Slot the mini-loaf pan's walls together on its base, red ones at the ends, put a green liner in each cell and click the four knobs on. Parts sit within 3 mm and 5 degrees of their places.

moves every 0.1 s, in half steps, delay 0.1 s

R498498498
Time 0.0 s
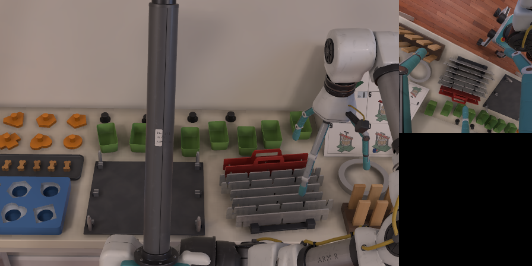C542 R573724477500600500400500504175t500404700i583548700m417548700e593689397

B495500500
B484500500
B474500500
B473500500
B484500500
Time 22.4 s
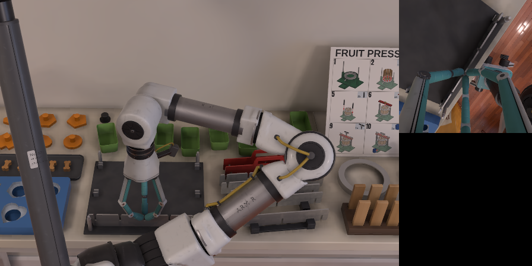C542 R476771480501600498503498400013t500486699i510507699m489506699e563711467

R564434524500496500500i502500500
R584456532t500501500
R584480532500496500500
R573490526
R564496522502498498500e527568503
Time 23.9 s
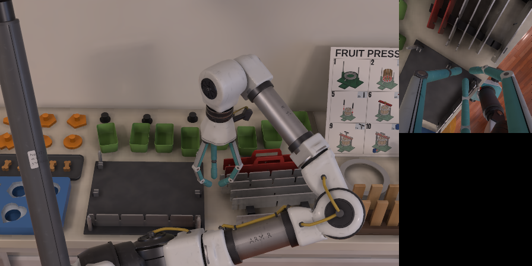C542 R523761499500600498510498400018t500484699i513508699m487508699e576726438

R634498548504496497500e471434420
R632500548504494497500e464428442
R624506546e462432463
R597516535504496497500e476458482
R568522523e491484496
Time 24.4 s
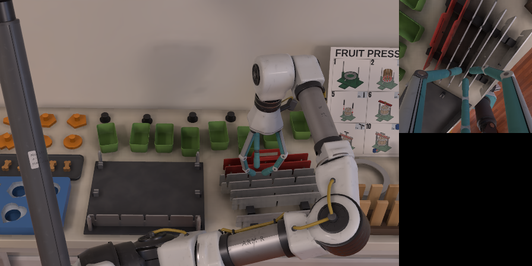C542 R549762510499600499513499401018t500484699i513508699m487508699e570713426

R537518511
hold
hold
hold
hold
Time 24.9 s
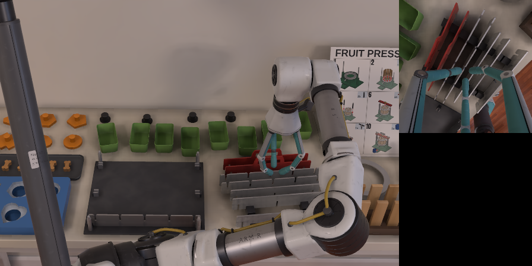C542 R556765512500600500513500401018t500484699i513508699m487508699e570712425

R498512498
R498526498
R498542498
R497548496
R497544496
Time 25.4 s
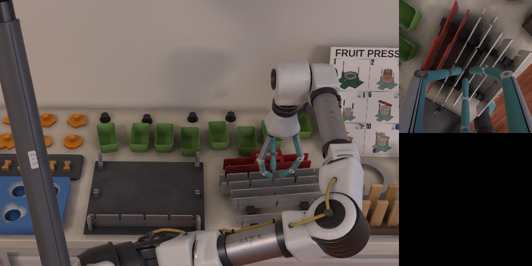C542 R556769512500600500513500401018t500484699i513508699m487508699e571714424

R497534496
R498520498
hold
hold
hold
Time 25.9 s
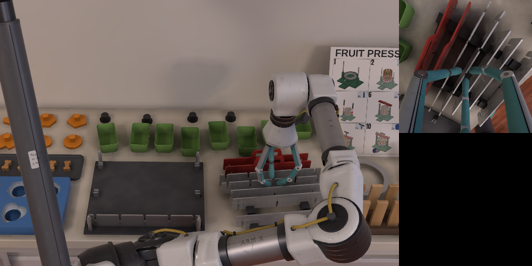C542 R556775512500600500513500401018t500484699i513508699m487508699e571716424

hold
Rt500504500i497498500m503499500
Rt500505500i496498500m503498500
Rt500505500i496498500m503498500
Rt500505500i496498500m503498500
Rt500505500i496498500m503498500
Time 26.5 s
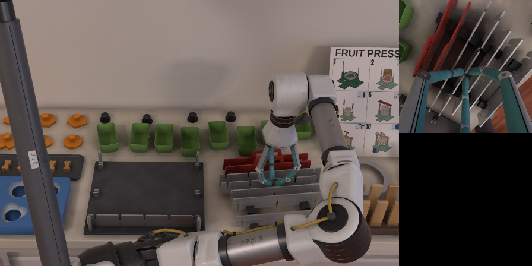C542 R556775512500600500513500401008t500491699i509505699m490506699e571716424

Rt500505500i496498500m503498500
Rt500499500i501500500m504498500
Rm504497500
Rm504497500
Rm504497500
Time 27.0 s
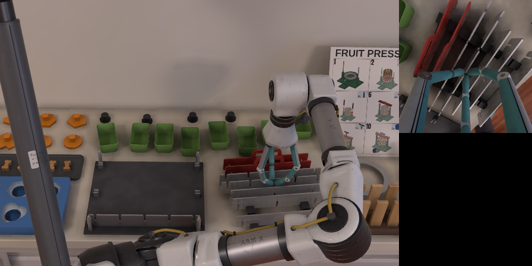C542 R556775512500600500513500401005t500490700i509505700m495504700e571716424

Rt500509497i490494496m508494496
Rt500518493i479488491m519488490
Rt500526488i471483484m528483482
Rt500524489m528483483
Ri473484485m528482483
Rt500523490
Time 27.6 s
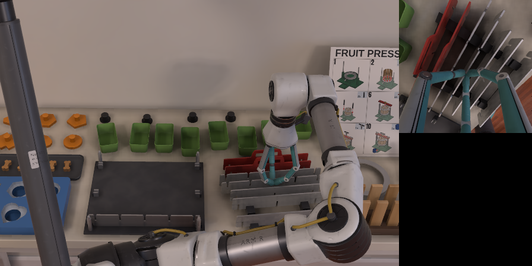C542 R556775512500600500513500401000t500494698i504503698m497503699e571716424

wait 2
R499482496
R497466496
R493442497
R481428496500502500500
R456430495
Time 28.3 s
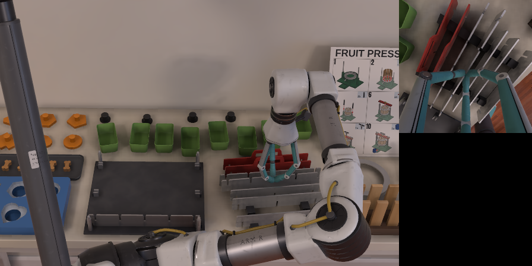C542 R555770512500600500513500401000t500494698i504503698m497503699e570713425

R427444490500504500500
R398464488500504500500
R377480486500506500500
R366492484
R362496485500506502500
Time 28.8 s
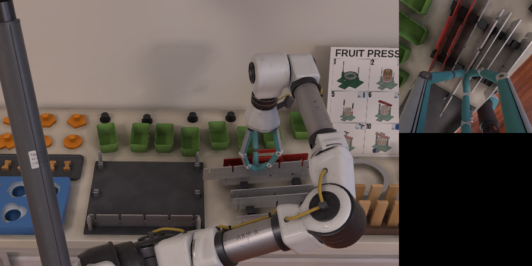C542 R538761511501600500510500401000t500494698i504503698m497503699e566706427

R362498485
R360498486500506502500
R360498484500506502500e481476559
R360496484500506502500e478472564
R362498485e478476574
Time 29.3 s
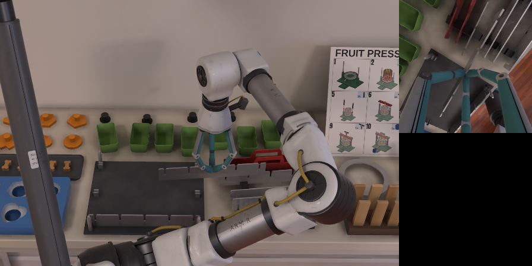C542 R510761508501600500507500400000t500494698i504503698m497503699e560698436

R362496485500506502500e471472577
R364498485e469476586
R372498485498506502500e465480587
R393498487e470486575
R420496490e475488556
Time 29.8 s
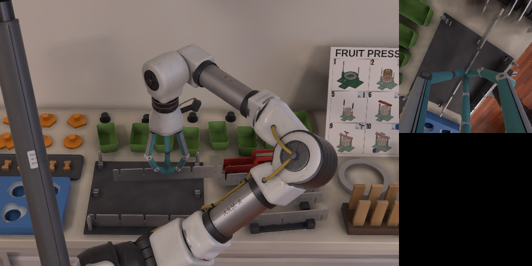C542 R484762506501600500503500400000t500494698i504503698m497503699e552692451

R449496492
hold
hold
R498498498500500502500
hold
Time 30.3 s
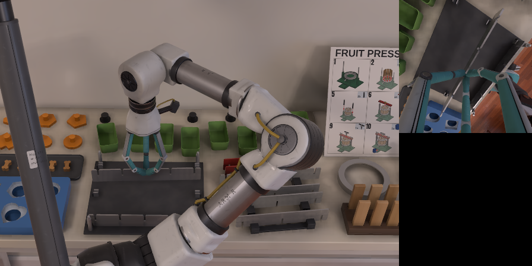C542 R475761505500600500502500400000t500494698i504503698m497503699e550690455

hold
R500506498500504502500
R498514498500506502500
R498526498
R498534498502504500500
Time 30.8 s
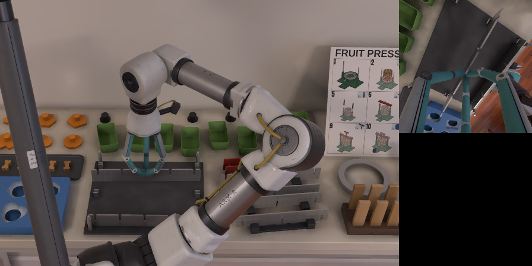C542 R475763505499600500500500400000t500494698i504503698m497503699e551691455

R499540496
R499542496
R499540496
R498536498
R497530496
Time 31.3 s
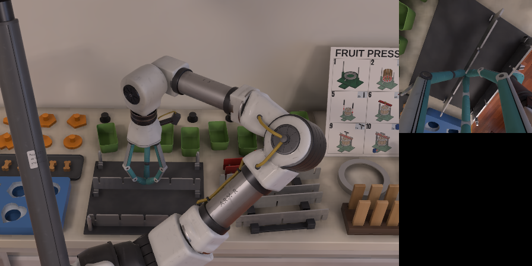C542 R475772505499600500499500400000t500494698i504503698m497503699e552692457

R500526498
R500518498
hold
hold
hold
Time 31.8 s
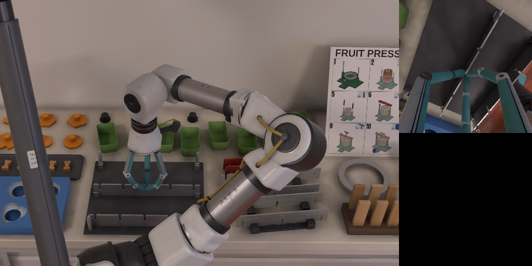C542 R475776505499600500499500400000t500494698i504503698m497503699e552693458

Rt500518493i480487490m521486489
R500498498t500506498i493496497m507495497
R500496498t500499500i501500500m499500500
R500492498t500499500i501500500m499500500
R499476496t500499500i501500500m499500500
R502456498t500498500i501501500m499501500
R516434499504498499500t500495500i505502500m494503500
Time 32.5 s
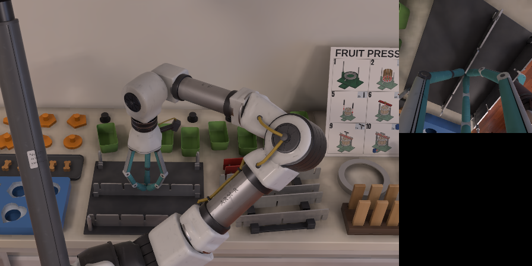C542 R475773505499600500499500400004t500491699i506505698m494505699e552693457

R539426502506496499500t500494500i506503500m492503499
R575440507510496500500i505502501m494502500
R607462513512494500500i503501501
R630482516514494499500t500499501
R640492518514492499500
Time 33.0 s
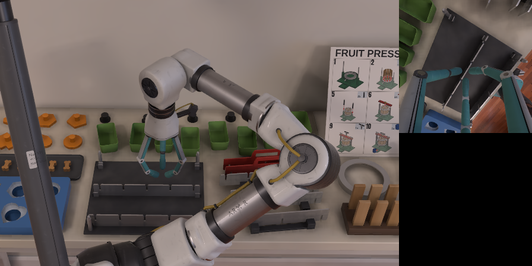C542 R491763508498600507502507400017t500484699i513508699m487508699e563703449

R645496519514492499500i501500500e575614450
R647498519514492499500e556594433
R646500517514494497500e535564411
R646500517514494497500e523546401
R648500517516494497500e514542409
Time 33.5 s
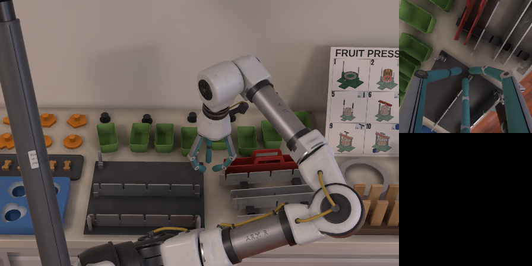C542 R520763513497599517507517402018t500484700i514508699m487508699e574721435

R648498517516494499500
R646498517514494499500
R640502518514494499500
R615508513510494498500
R586512509508496498500
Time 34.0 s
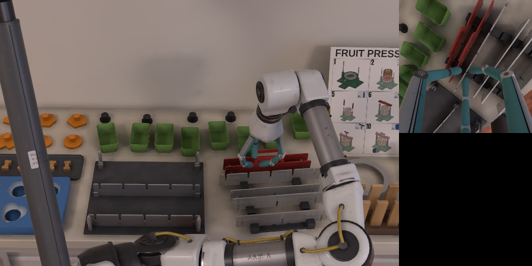C542 R548763518495597526511526404018t500484700i514508699m487508699e577730421

R550510504
hold
R508500498502500498500
hold
hold
